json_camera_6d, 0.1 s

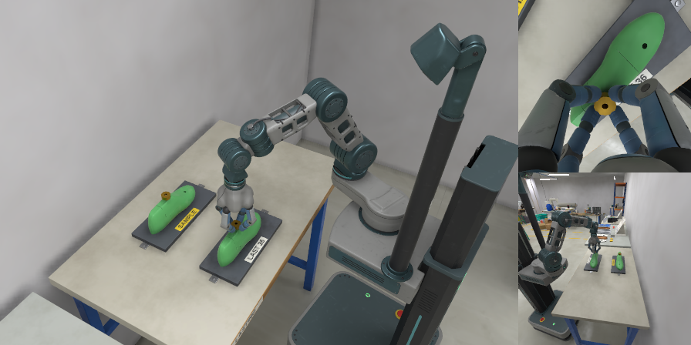R -70 151 1391, -2 75 66, 86 34 -37, 22, tips 0 -19 158, 21 0 157, 0 22 158, -21 0 158. Base. Camera 1149, 2 -75 -66
{"arm": {"position": [-0.070, 0.151, 1.391], "rotation": [0.503, -0.562, 0.657, 0.864, 0.344, -0.368], "gripper": 0.022, "thumb": [0.000, -0.019, 0.158], "index": [0.021, 0.000, 0.157], "middle": [0.000, 0.022, 0.158], "ring": [-0.021, 0.000, 0.158]}, "base": [0.000, 0.000, 0.000]}

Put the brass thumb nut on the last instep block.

{"arm": {"position": [-0.070, 0.151, 1.392], "rotation": [0.842, -0.342, 0.416, 0.539, 0.561, -0.629], "gripper": 0.007, "thumb": [0.000, -0.006, 0.152], "index": [0.003, 0.000, 0.148], "middle": [-0.001, 0.001, 0.148], "ring": [-0.001, 0.000, 0.148]}, "base": [0.000, 0.000, 0.000]}
